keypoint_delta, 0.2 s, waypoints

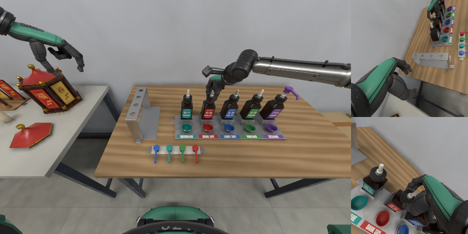R 171 342 447, -2 100 0, -11 0 99, 33, tips 14 23 124, 25 71 125, 6 71 125, -10 42 57, -22 42 51. L -369 186 393, 0 100 0, -73 0 -69, 52, tips 15 -13 124, 23 -80 125, 6 -80 125, -10 -40 66, -22 -39 60. Base. Head 0 41. Camera 521, 0 73 68, 100 0 0

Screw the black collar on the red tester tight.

R499499501482501518522501484t506538485i497480494m499481493r499500500l500500500 L500500500496501497503501503t500500500i500500500m500500500r500499500l500500500 B500500500
